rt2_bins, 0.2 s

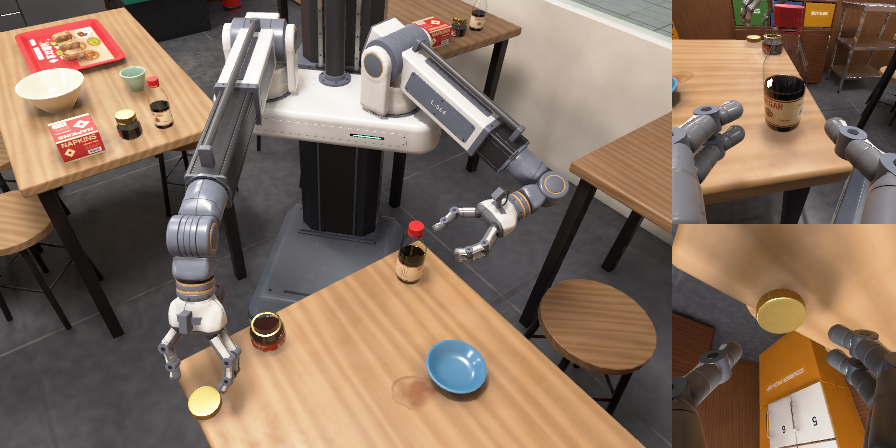R 825 -51 70, 47 7 -88, 1 100 8, 73, tips 0 -45 146, 12 45 147, -12 45 147. L 423 346 76, 54 -80 -26, -83 -56 0, 68, tips 0 43 145, 12 -42 147, -12 -42 147. Camera 1202 253 833, -71 -14 -69, -20 98 1

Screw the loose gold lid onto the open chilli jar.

0 134 129 117 128 128 128 148 128 131 128 128 124 128 128 124 128 128 128 128 128 128 128 116 128 128 128 128 128 128 128 128 128
